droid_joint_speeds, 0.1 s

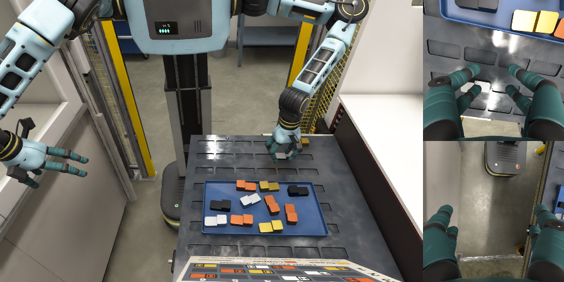R joints 109 -11 136 72 52 80 45, 490 -324 235, -27 21 -94, -2 97 23, 112, tips 19 -66 131, 19 66 131, -19 66 131, -19 -66 131. L joints 73 75 -112 117 -118 57 -34, 354 318 84, 5 1 -100, 7 -100 0, 37, tips 19 27 131, 19 -26 131, -19 -27 131, -19 27 131. Torso joints 811. Base. Camera 910 37 721, -71 5 -70, 8 100 -1

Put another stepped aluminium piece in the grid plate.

[0.01, 0.00, 0.00, 0.01, 0.00, 0.00, -0.01, 0.00, 0.000, 0.000, 0.000, 0.000, 0.000, 0.000, 0.000, 0.000, 0.000, 0.000, 0.000, 0.000, -0.11, -0.82, 0.36, -0.61, 0.25, 0.40, 2.18, 0.67, 0.000, 0.000, 0.000, 0.000, 0.000, 0.000, 0.000, 0.000, 0.000, 0.000, 0.000, 0.000, 0.000, 0.000, 0.000, 0.00]
